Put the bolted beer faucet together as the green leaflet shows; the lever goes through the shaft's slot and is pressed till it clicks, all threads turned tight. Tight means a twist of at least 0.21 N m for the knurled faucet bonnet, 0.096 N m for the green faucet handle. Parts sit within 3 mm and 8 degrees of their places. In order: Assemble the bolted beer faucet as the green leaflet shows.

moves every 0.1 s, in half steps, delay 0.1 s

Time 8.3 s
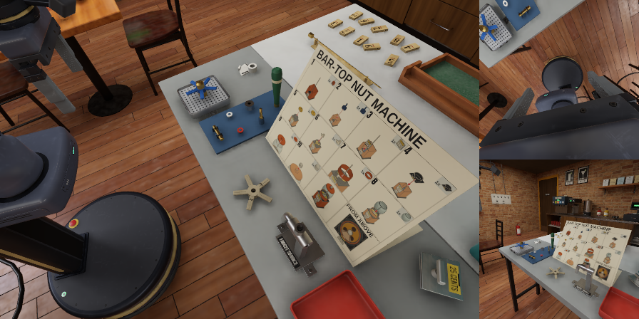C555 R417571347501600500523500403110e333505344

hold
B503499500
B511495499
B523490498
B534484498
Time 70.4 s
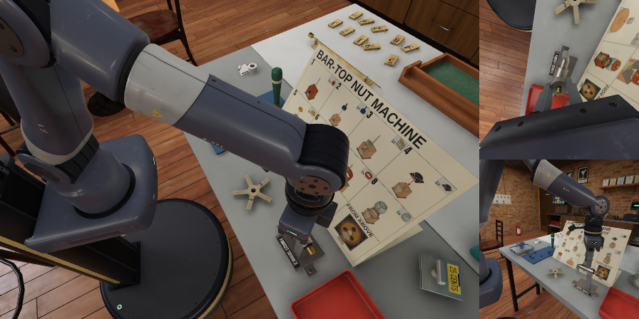C555 R520623295500600500552500585028e451521315

R500500500498610498500
R500500500498610500500
R500500500498612500500
R498500500496612501500
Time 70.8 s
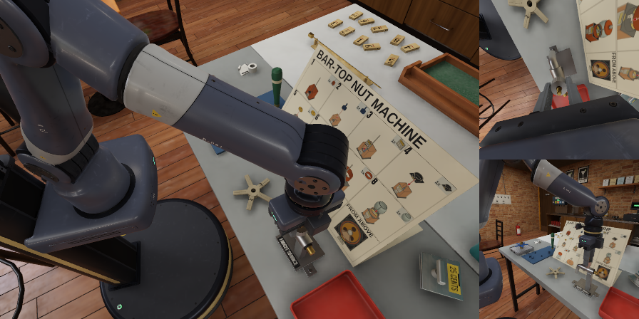C555 R520623295500600500598500521028e450521315

R498500500496612501500
R498500500498612500500
R498500500498612500500
R498500500498610500500
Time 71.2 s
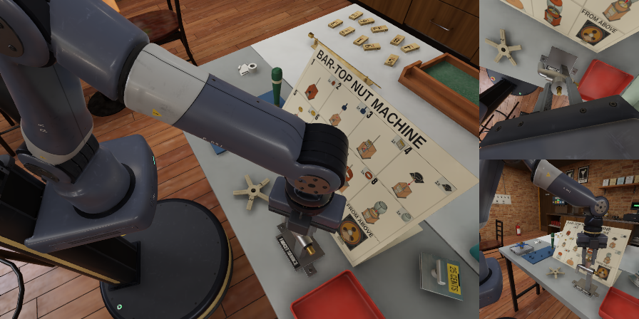C555 R520623295500600500581500441028e451521315

R498500500498610500500
R498500500498612500500
R498500500498612500500
R498500502496610503500
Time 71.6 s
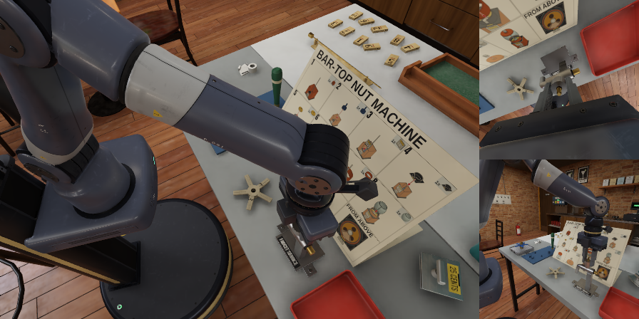C555 R520623295500600500510500401028e451522315

R498500502496610503500
R498500502496610501500
R498500500496612501500
R498500500496612501500
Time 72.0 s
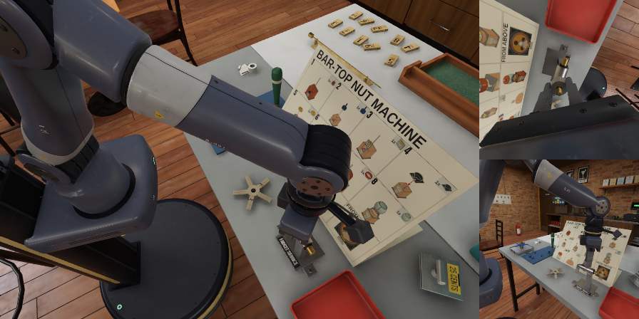C555 R520623295499600500434500425028e451522315

R498500502496612501500
R498500502498610500500
R500500502498612502500
R500500502498612502500
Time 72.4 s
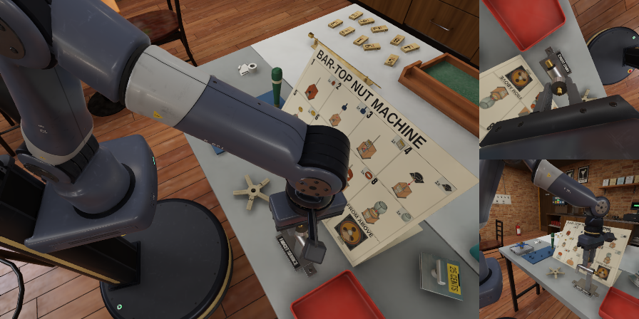C555 R520623295500600501400500498028e451522315

R500500502498612502500
R500500502498612500500
R500500502498610500500
R500500502498612500500
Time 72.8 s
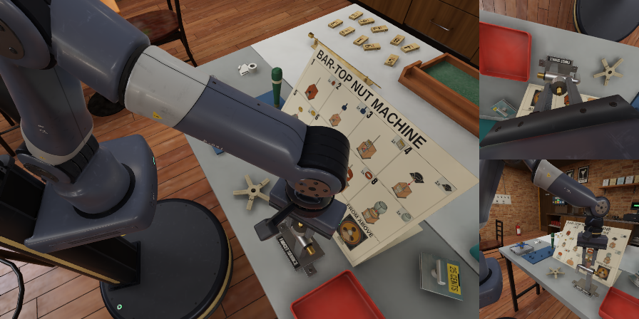C555 R520624295500600501432499573028e451522315

R500500500498612500500
R500500500498602500500
R500500500498566500500
hold
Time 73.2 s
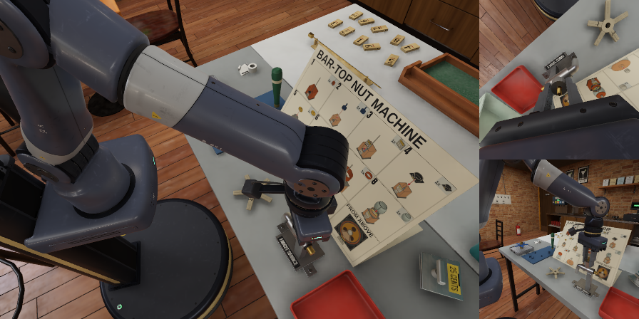C555 R520624295500600501502499600028e451522315

hold
hold
R500500500498500500510
hold
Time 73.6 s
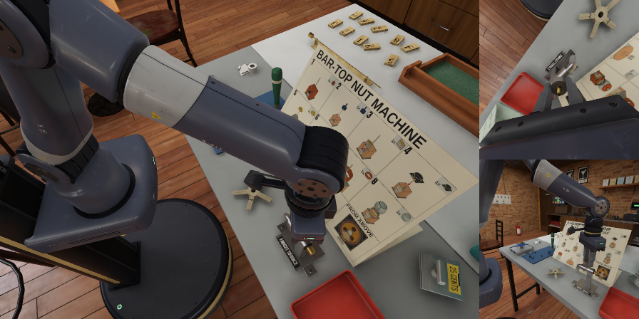C555 R520624295500600501506499600029e451522315

hold
R498498500
R498498500500474500500
R498498500502426500500
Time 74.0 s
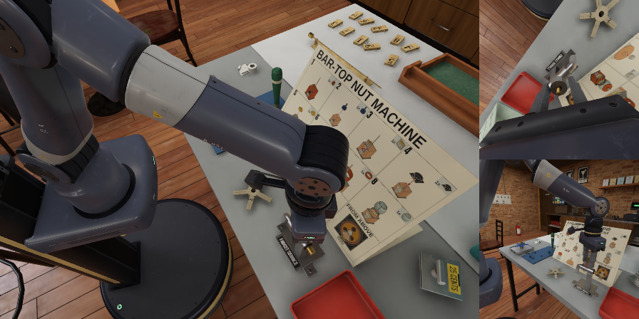C555 R520624295500600500504500600038e451522315

R498498500502394500500
R498498500502384500500
R498500500502380500500
R498500500502380500500
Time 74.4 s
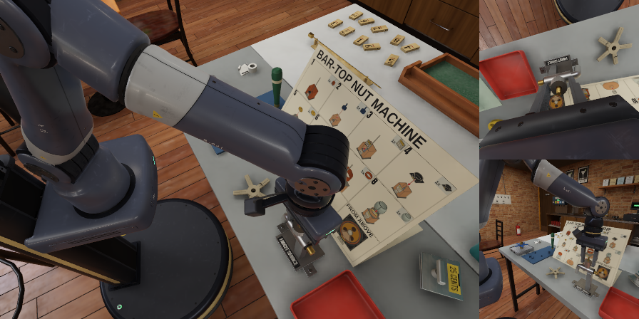C555 R520623295500600501433499574038e451522315

R498498500500382500500
R500498500500382500500
R498500500502380502500
R498500498502380502500
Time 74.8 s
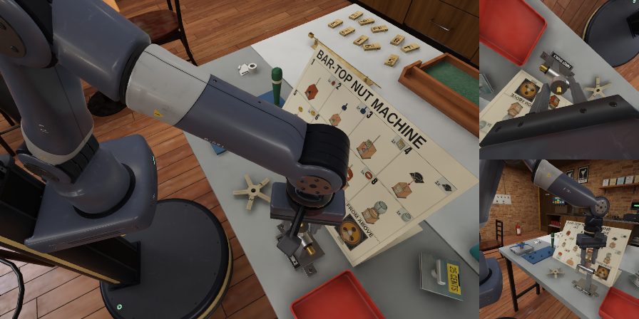C555 R520624295499600500400499494038e451522315

R498498498502382500500
R500498500502382500500
R498500500502382500500
R498500500502382500500
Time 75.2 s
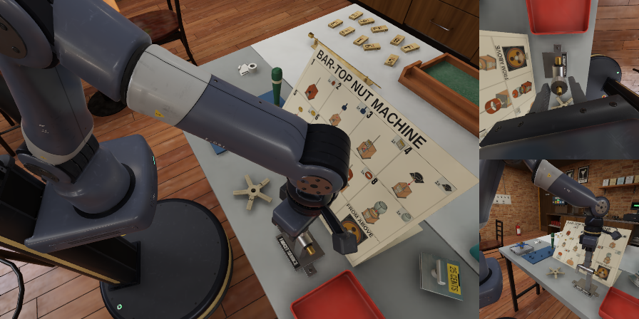C555 R520624295499600500442499419038e451522315

R498498498502382500500
R500498500502380500500
R500500500502382500500
R498500500500382500500
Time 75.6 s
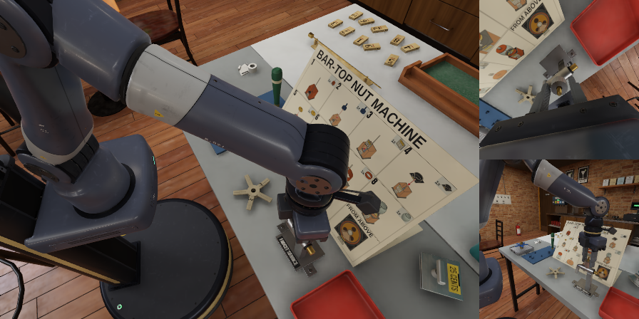C555 R520624295499600500527500404038e451522315

R498498500500382500500
R500498500502382500500
R500498500502382500500
R498500500502382500500
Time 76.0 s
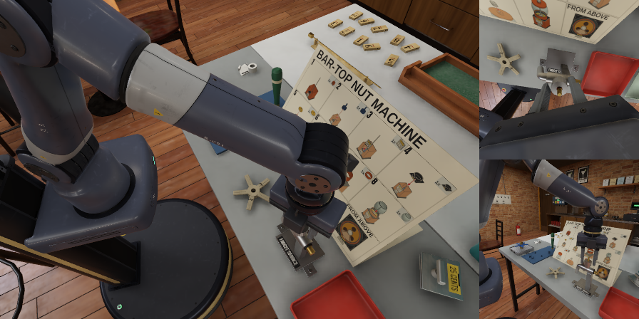C555 R520624295500600500592500460038e451522315

R498498500502382500500
R498498498502382500500
R500498500500408500462
R500500500500454500500
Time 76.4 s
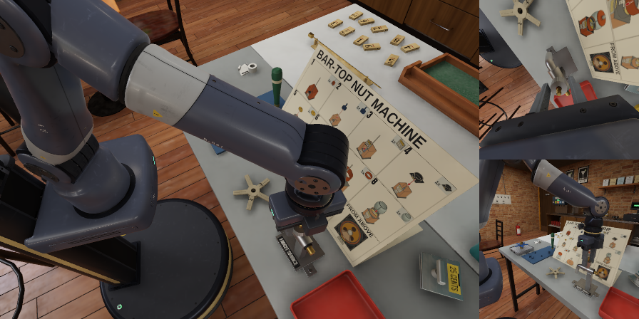C555 R520623295500600500590500544038e451522315

R498500500
hold
hold
hold
hold
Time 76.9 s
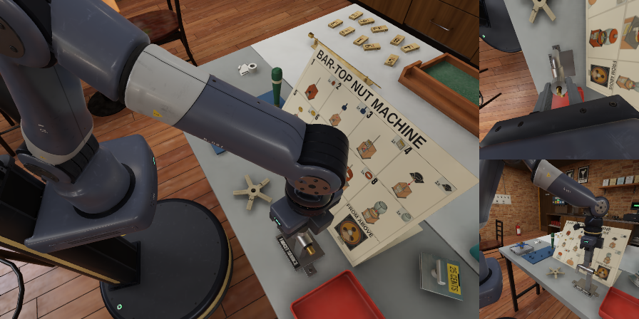C555 R520624295500600500584500554028e451522315

hold
R500500500500546500500
R500500500498592500500
R500500500498608498500
R500500500498610498500
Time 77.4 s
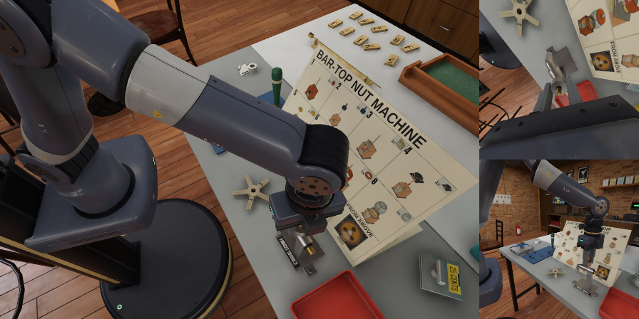C555 R520624295500600500600500502028e451522315

R500500500498608500500
R498500500498608500500
R498500500498610500500
R498500500498610500500
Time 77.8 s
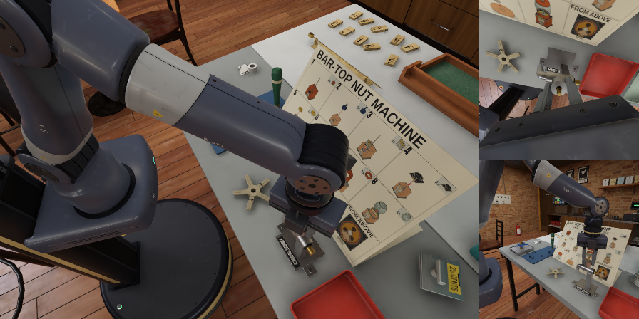C555 R520624295500600499571500429028e451522315

R498500500498612500500
R498500500498610500500
R498500500498610500500
R498500500498610500500
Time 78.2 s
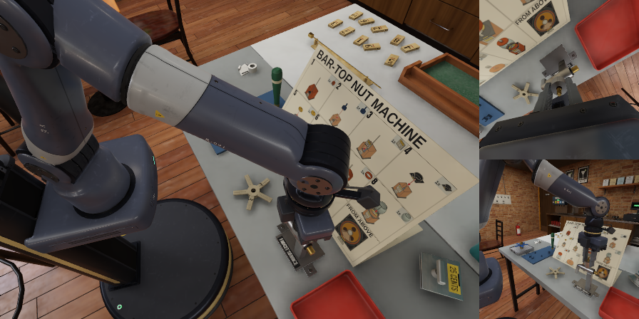C555 R520624295499600500496500400028e451522315

R498500500496610501500
R498500500496610501500
R498500502496610501500
R498500502496610501500
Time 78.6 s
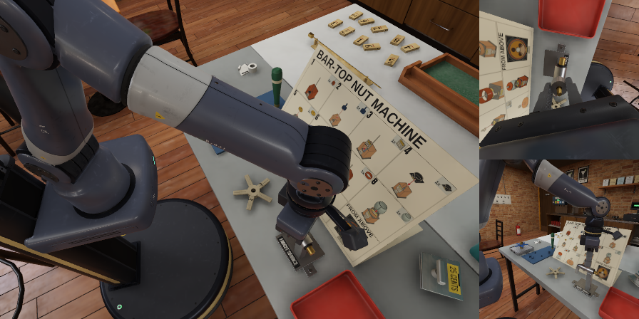C555 R520624295499600501424500435028e451522315

R498500502496610501500
R498500502496610501500
R498500502498610502500
R498500502498610502500
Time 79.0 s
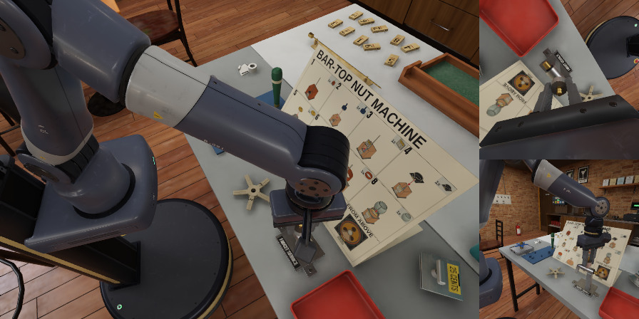C555 R520624295500600501401500512028e451522315

R498500502498610502500
R498500502498610502500
R498500502498610502500
R500500502498610500500
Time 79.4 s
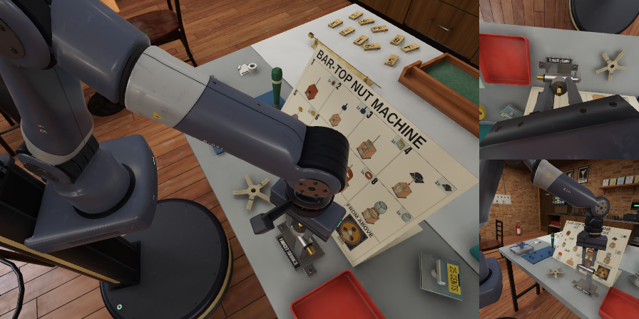C555 R520624295500600501442499581028e451522315

R500500502498608500500
R500500502498602500500
R500500502498564500500
hold
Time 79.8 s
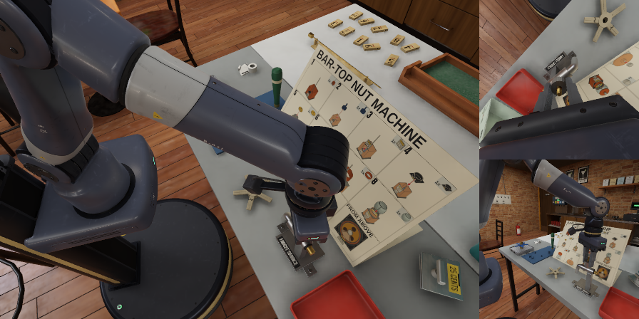C555 R520624295500600501505499600028e451522315

hold
R500500502500500500500
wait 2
R500500502500498500510
hold
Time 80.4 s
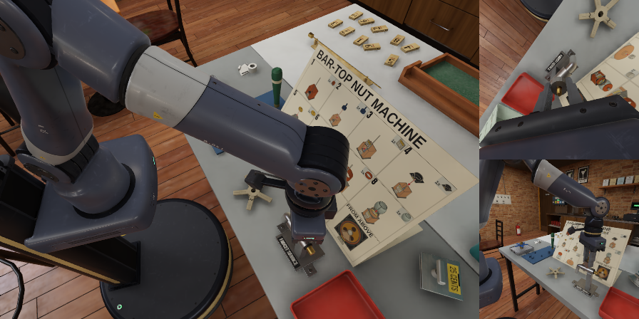C555 R520624295500600501507499600029e451522315

hold
hold
R498498498500492500500
R498498498500452500500
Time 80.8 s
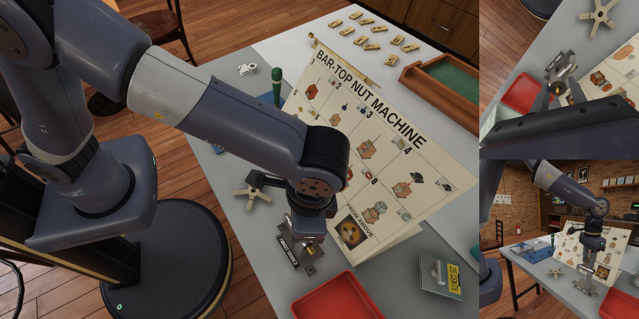C555 R520624295499600501504499600038e451522315

R498498500502406500500
R498498500502384500500
R498500500502382500500
R498500500502382500500
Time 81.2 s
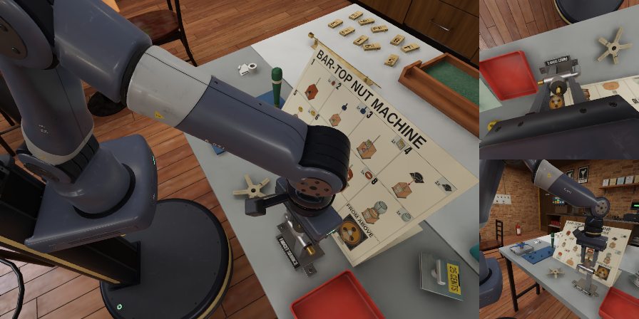C555 R520624295499600501433499574038e451522315

R498498500502382500500
R498498500502384500500
R500498500502384500500
R500500500502382500500
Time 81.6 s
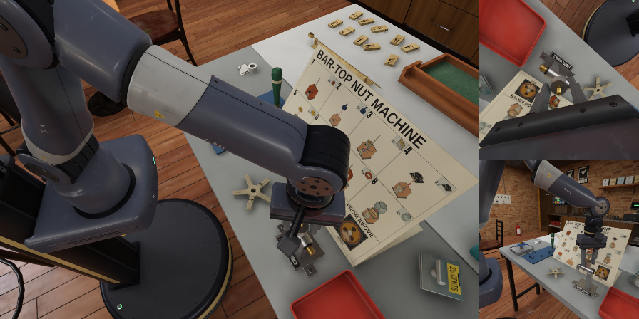C555 R520624295499600500400499496038e451522315

R498500498502380500500
R498500498502382500500
R498498500502382500500
R498498500502382500500
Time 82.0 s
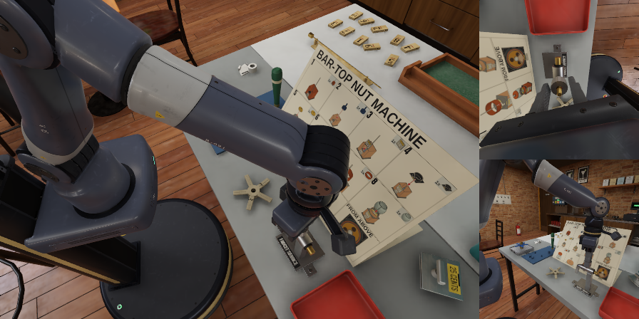C555 R520624295499600500440499420038e451522315

R498498500502382500500
R500498500500382500500
R500500500500382500500
R498500500502384500500
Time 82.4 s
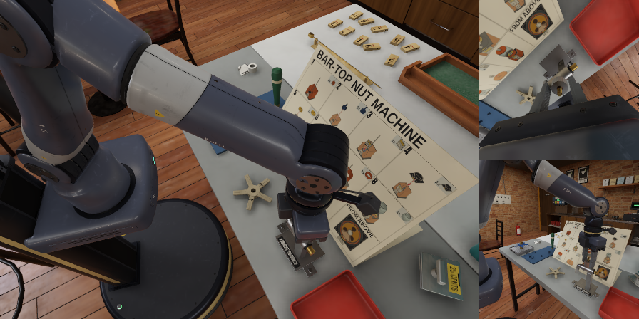C555 R520624295499600499524499403038e451522315

R498500498502382502500
R500498498502380500500
R500498500502380500500
R498498500502384500500
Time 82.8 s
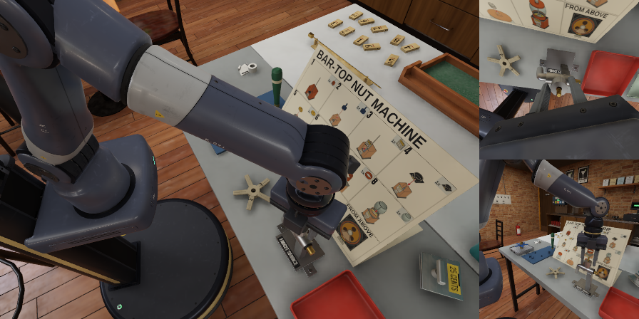C555 R520624295500600500590500457038e451522315

R498498500502382500500
R498500500502384500500
R498500500502382500500
R498500500502380500500
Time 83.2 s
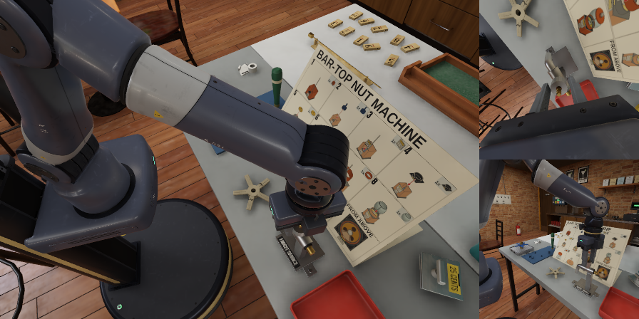C555 R520624295500600500590500543038e451522315

R500498500502392498462
R500498500500432498500
R498498500500474500500
hold
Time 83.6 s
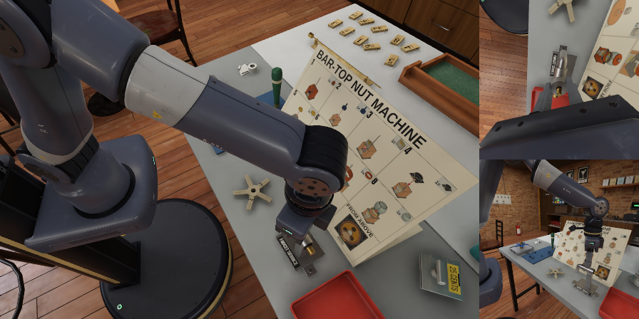C555 R520624295500600500556500583029e451522315

hold
hold
R500498500500546500500
R500500500498592500500
R500500500498610500500
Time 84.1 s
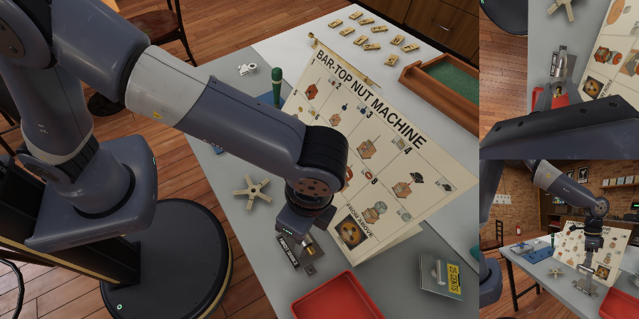C555 R520624295500600500574500568028e451522315

R500500500498610500500
R500500500496612501500
R500500500496612501500
R500500500496608501500
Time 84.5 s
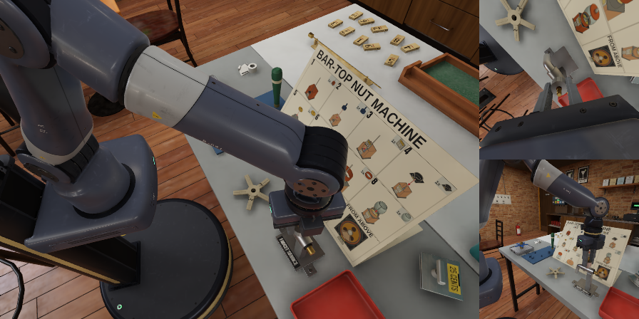C555 R520624295500600500600500492028e451522315

R498500500498610500500
R498500500498610500500
R498500500498608500500
R498500500498610500500
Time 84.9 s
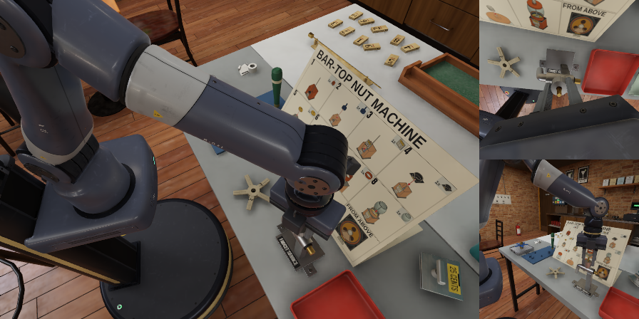C555 R520624295500600500562500422028e451522315

R498500500498610500500
R498500500498612500500
R498500500496610503500
R498500500496610503500
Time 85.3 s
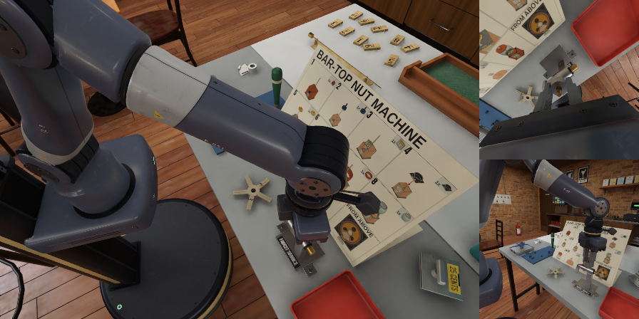C555 R520624295500600500485500401028e451522315

R498500500496610501500
R498500502496608501500
R498500502496608501500
R498500502496610501500
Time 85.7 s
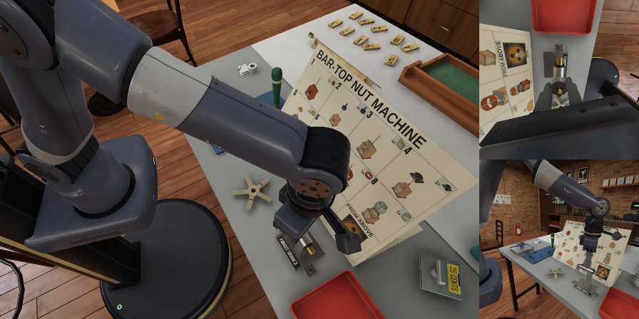C555 R520624295499600501417500444028e451522315

R498500502498610502500
R498500502498608502500
R498500502498608502500
R498500502498610502500
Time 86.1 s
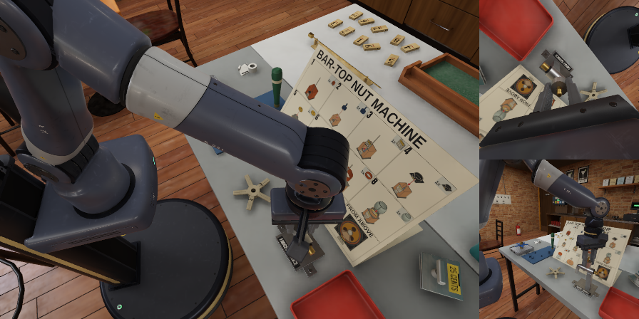C555 R520624295500600501403500522028e451522315

R498500502498610502500
R498500502498610502500
R500500502498610502500
R500500502498608500500
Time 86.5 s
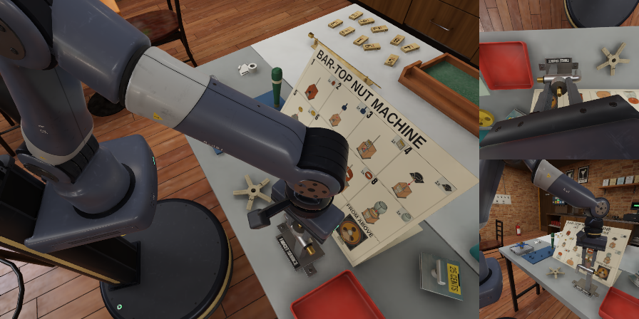C555 R520624295500600501450499587028e451522315

R500500502498602500500
R500500502498564500500
R500500502498524500500
hold
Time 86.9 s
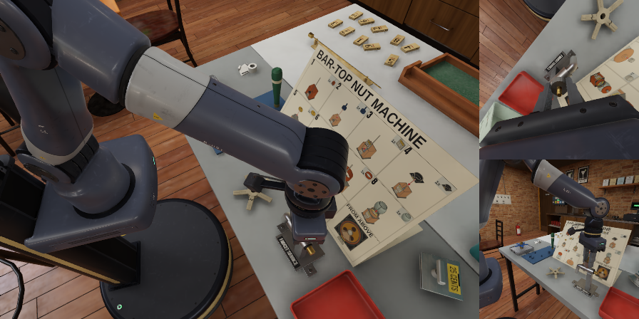C555 R520624295500600501507499600028e451522315

hold
R498500500500500500500
hold
hold
hold
R498498500500500500500
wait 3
R498498500500500500510
hold
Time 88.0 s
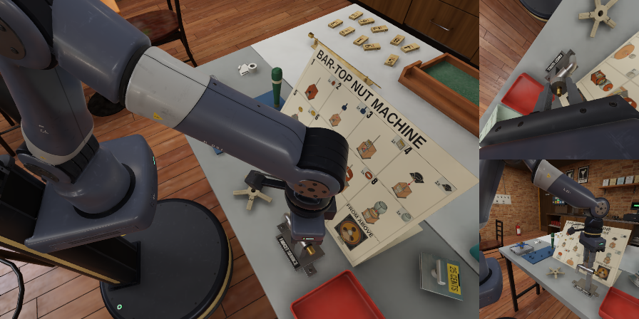C555 R520624295500600501508499600028e451522315

hold
hold
hold
R500500500500470500500
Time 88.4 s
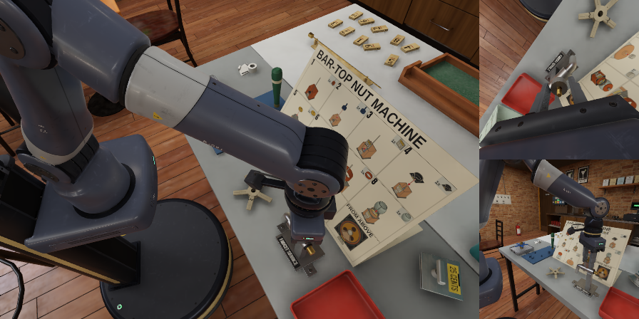C555 R520624295500600501508499600038e451522315

R500500500500424500500
R500500500500396500500
R498498500502390500500
R498498500502390500500
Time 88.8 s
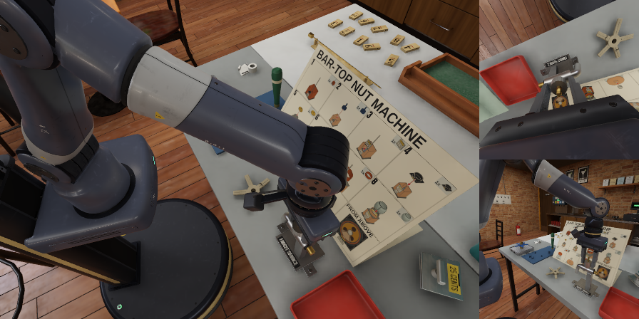C555 R520624295499600500444499583038e451522315

R498498500502388500500
R498500500502390500500
R498500500502388500500
R498500500502388500500
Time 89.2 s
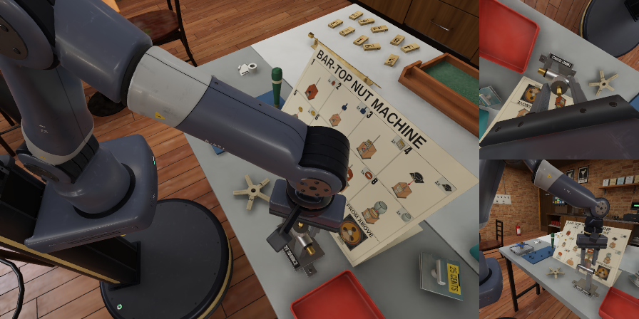C555 R520624295499600500401499514038e451522315

R498498500502388500500
R498498500502390500500
R500498498500390500500
R500500498500390500500
